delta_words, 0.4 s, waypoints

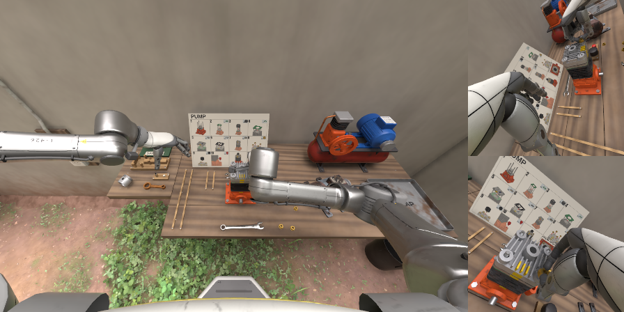R 72 559 394, 1 100 0, 6 0 100, 1, tips 18 39 122, 19 63 123, 7 49 68, -11 47 60. L -233 501 415, 0 100 0, -79 0 -62, 104, tips 9 10 133, 25 -111 135, 7 -113 136, -11 -113 132. Base. Head 0 49. Camera 781, 0 75 66, 100 0 0

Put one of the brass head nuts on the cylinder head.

R right 1 down 3 near 1 cw 3 tipright 1 close 1t503517493i503484491m500500500r500500500 L right 1 close 1t500499500i500499500m500500500r500500500 B500500500
